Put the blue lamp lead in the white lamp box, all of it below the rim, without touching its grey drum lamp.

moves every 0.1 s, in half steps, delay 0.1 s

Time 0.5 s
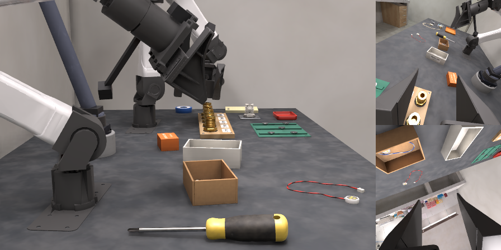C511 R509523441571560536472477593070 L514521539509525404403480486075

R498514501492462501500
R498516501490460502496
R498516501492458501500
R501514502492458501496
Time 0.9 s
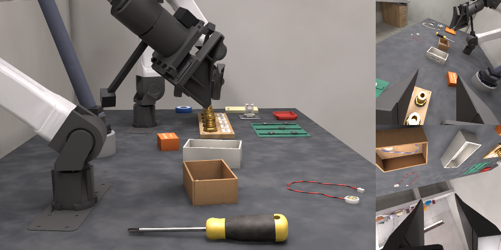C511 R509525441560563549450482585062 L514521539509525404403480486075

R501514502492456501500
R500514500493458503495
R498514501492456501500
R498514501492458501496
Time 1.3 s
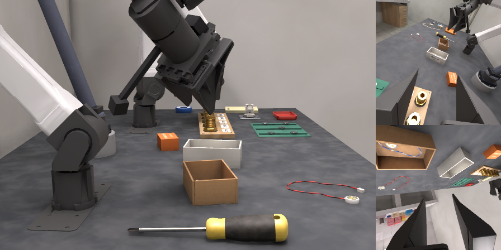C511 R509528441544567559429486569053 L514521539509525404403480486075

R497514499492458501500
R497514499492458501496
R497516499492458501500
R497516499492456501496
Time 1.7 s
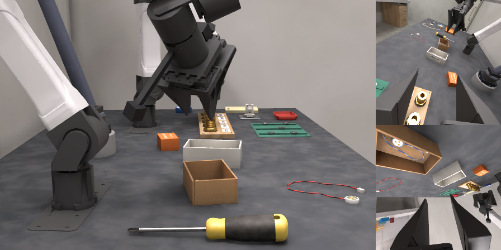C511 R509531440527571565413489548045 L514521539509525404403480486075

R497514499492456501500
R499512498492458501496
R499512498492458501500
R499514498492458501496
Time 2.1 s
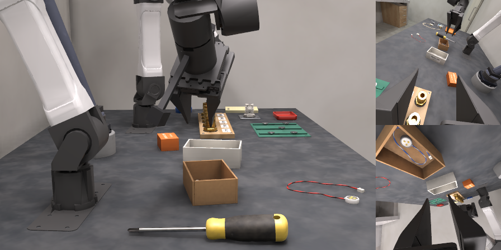C511 R508534440508575566403490523037 L514521539509525404403480486075

R500516496492458501500
R500516496490458502496
R500516494489458500500
R500516494489458500497
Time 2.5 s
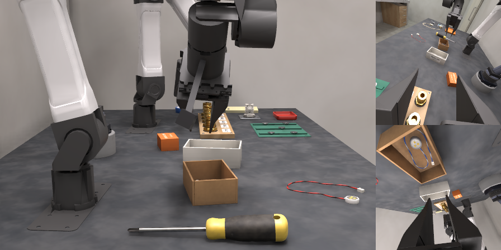C511 R508536439490578561401490497029 L514521539509525404403480486075

R502516493492458501500
R502514493492460501500
R500512494492466501500
R499510496494472500500
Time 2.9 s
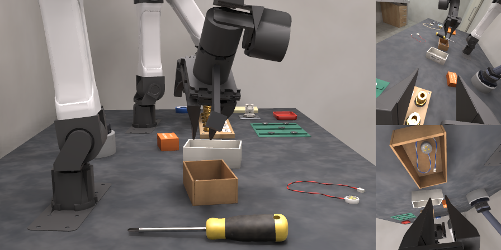C511 R508539438475581553404488473026 L514521539509525404403480486075

R499508496496482500500
R499504498497492499497
hold
hold
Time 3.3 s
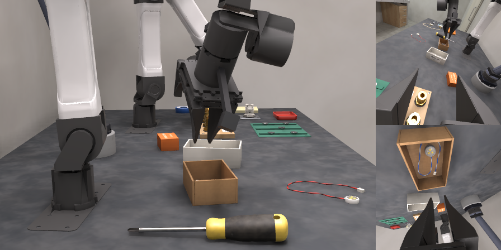C511 R508540438472582549407488466023 L514521539509525404403480486075

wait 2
R500514496499498503500
R500532494499496503500
R500546494501496502500
R498554494501496502500
R498556494
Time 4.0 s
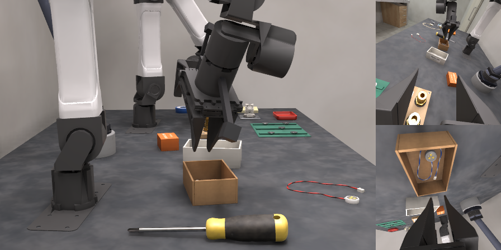C511 R508546437470582549407487465023 L514521539509525404403480486075

R496554495
R499548496500498500500
R499540496501498497500
R501530497504498488500
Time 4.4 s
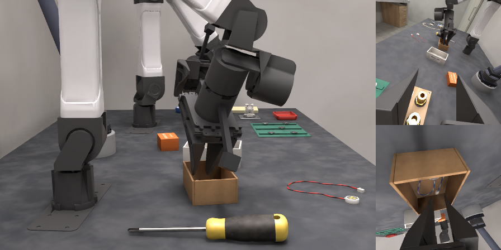C511 R507555437468581549408486464023 L514521539509525404403480486075

R499522498509500478500
R502512499507500480500
hold
hold
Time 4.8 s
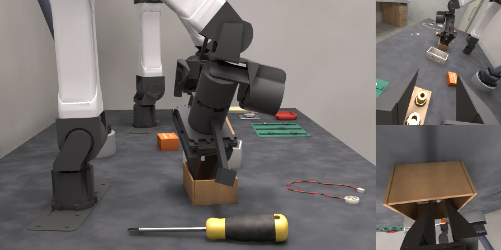C511 R507558437477582553407497464023 L514521539509525404403480486075

hold
R501504497
R501504497499498496483
hold
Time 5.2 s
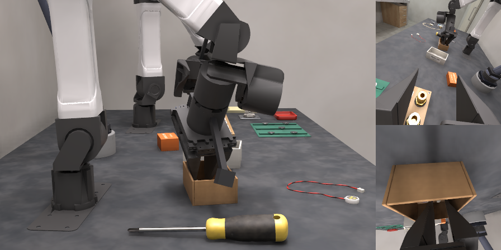C511 R507558437477582553407497464023 L514521539509525404403480486075

hold
hold
hold
hold
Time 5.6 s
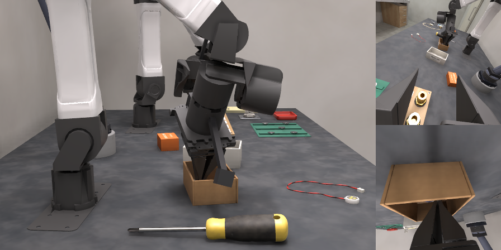C511 R507558437477582553407498464003 L514521539509525404403480486075

R502486495
R502466495
R506438493
R506420493
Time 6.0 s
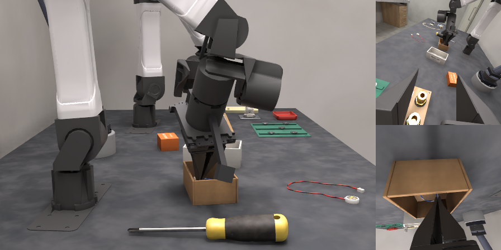C511 R507554436478582553407498464002 L514521539509525404403480486075

R508412499500500500500
R506414504502504499500
R506436511501516497500
R506460515502528495500
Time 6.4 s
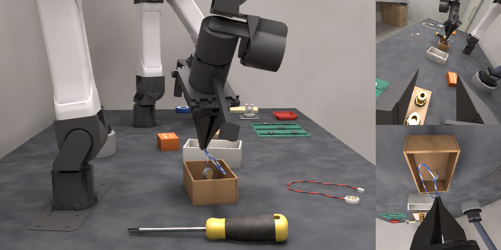C511 R509539436479582553406499465002 L514521539509525404403480486075

R507476519504536494500
R506482521506540493500
R505486524506540493500
R505488524504540494500
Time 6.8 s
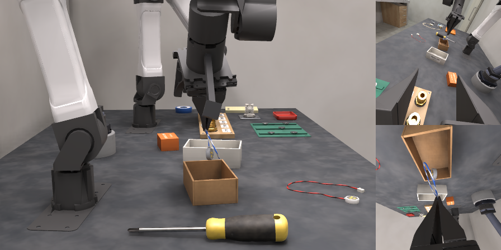C511 R510534440496581558401504487002 L514521539509525404403480486075

R505488524504538494500
R506490521504534494500
R506492517504528494500
R504494511502522495500
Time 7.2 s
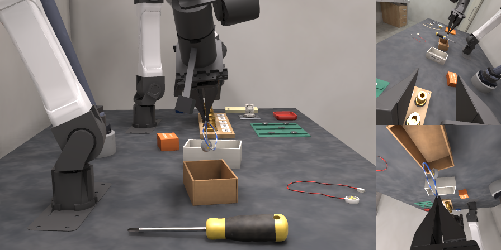C511 R511532444513580559401508511002 L514521539509525404403480486075

R502496506
hold
hold
hold
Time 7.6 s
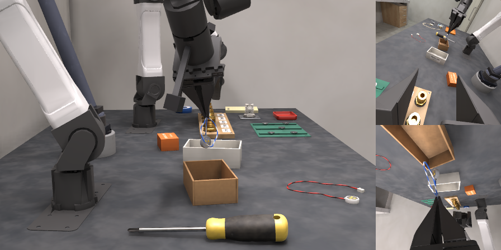C511 R512531445518579559402510517002 L514521539509525404403480486075

hold
R504500505499510503500
R505500509500518504500
R508502516501526504500
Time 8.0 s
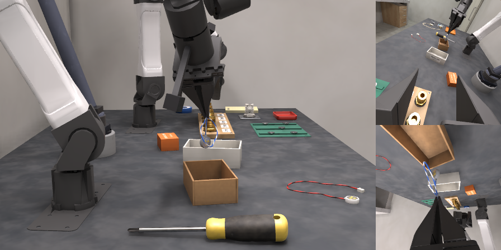C511 R512531446519579558402508521002 L514521539509525404403480486075

R508502521502534506500
R510502526503540507500
R511502528504542509500
R511502534503544507500
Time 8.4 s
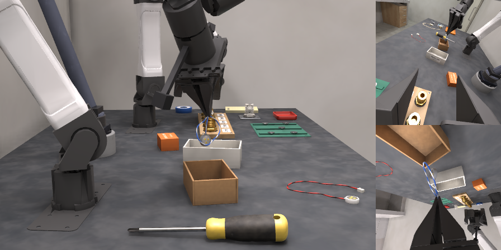C511 R513532450528579554409504541002 L514521539509525404403480486075

R510504537503544507500
R510504533500544506500
R510504526500544504500
R509502524497546503500
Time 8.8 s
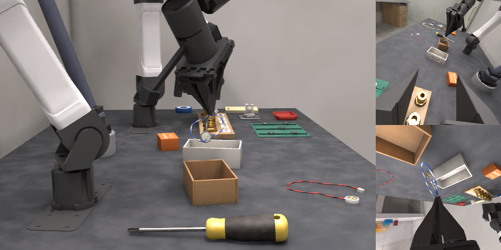C511 R515532456538580546424499565002 L514521539509525404403480486075

R511500524498546501500
R511498524498544501500
R509500524498544501500
R509500524498544501500
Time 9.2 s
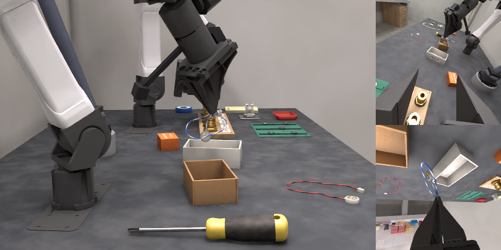C511 R516533460548582532446499584002 L514521539509525404403480486075

R507502525498544501500
R505504526499546503500
R505504526497546503500
R505504524497544503500
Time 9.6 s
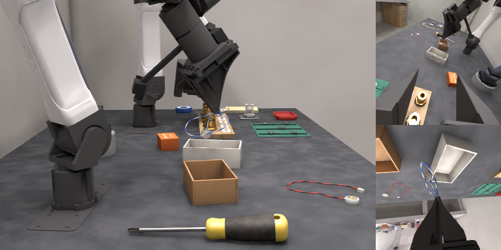C511 R517533465554583516472500596002 L514521539509525404403480486075

R505506519497544503500
R505506519496544501500
R505506519496542501500
R504504518498534501500
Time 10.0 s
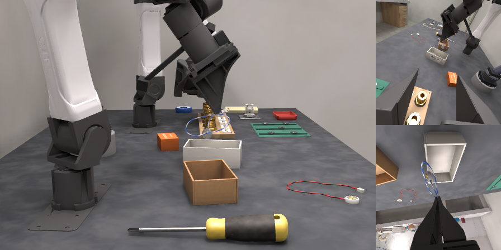C511 R518534469555584499499501600002 L514521539509525404403480486075

R502504512498524501500
R502502506498514501500
hold
R500500500500504500500
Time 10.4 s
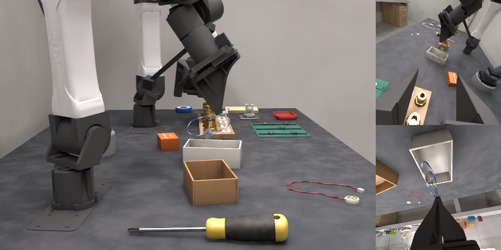C511 R519535471554584491513502599002 L514521539509525404403480486075

hold
hold
hold
hold
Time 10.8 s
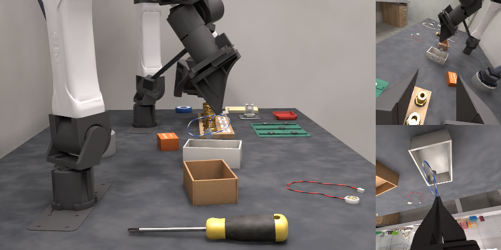C511 R519535471553584491514502599002 L514521539509525404403480486075

R502502499
R507514497497500499500
R513532495497500497500
R512552498
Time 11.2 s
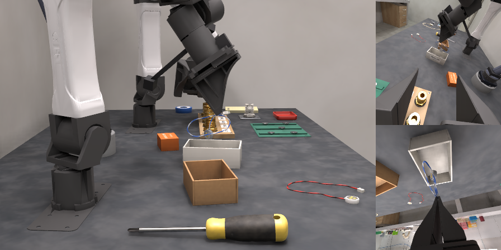C511 R519536471554584490514503599002 L514521539509525404403480486075

R509562501
R507556506
R506544511
R508538514
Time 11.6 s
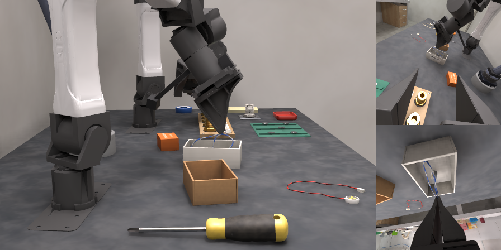C511 R521547472554584490514503599002 L514521539509525404403480486075

R508538516
R506538515
R507534512
R505524507
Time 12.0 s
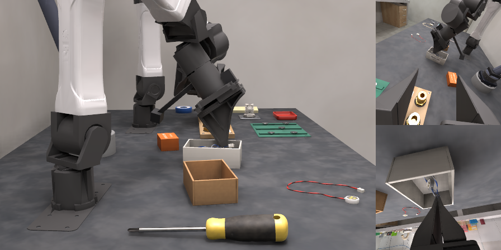C511 R522553475554583490514503599002 L514521539509525404403480486075

hold
hold
hold
hold
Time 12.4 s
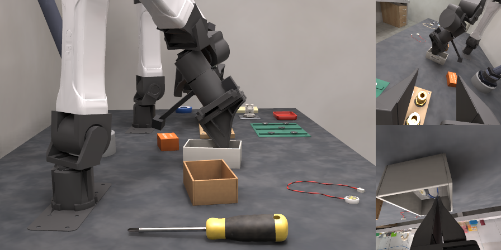C511 R522555475554583490513503599002 L514521539509525404403480486075

hold
hold
hold
hold
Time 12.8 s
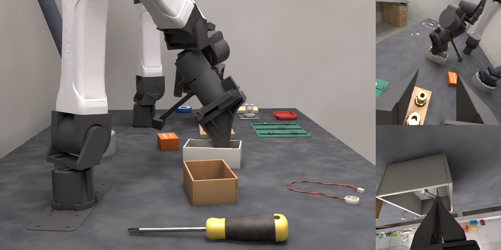C511 R522555475554583490513503599002 L514521539509525404403480486075

hold
hold
R502502499499500498510
hold
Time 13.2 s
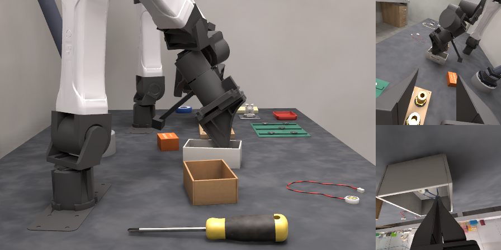C511 R522555475554583490513503599002 L514521539509525404403480486075

hold
R500486500
R502466499500500500505
R499440498
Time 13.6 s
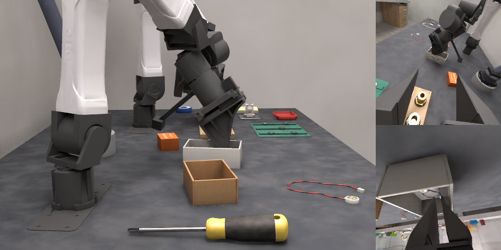C511 R522554475554583490513504599017 L514521539509525404403480486075

R493422494501500497518
R485408484
R476402477499502496510
R475410473498502494500
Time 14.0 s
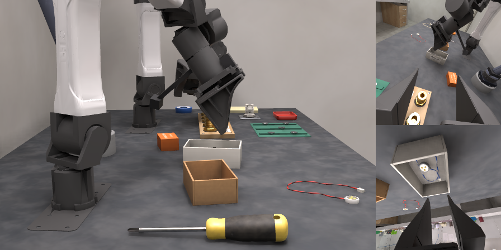C511 R521540474555583490513503599044 L514521539509525404403480486075

R477428472
R484454480
R491476488
hold
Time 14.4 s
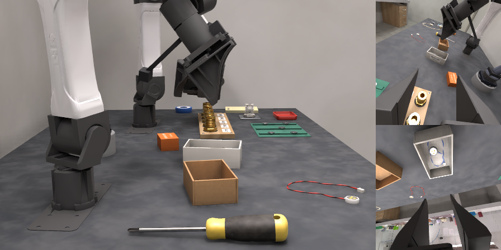C511 R517528470557582490514503599045 L514521539509525404403480486075

hold
hold
hold
hold
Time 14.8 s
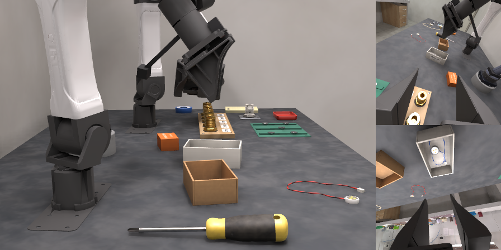C511 R517528469557582490514503599045 L514521539509525404403480486075

hold
hold
hold
hold
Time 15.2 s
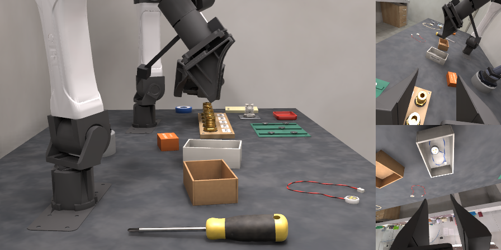C511 R517528469557582490514503599045 L514521539509525404403480486075

done
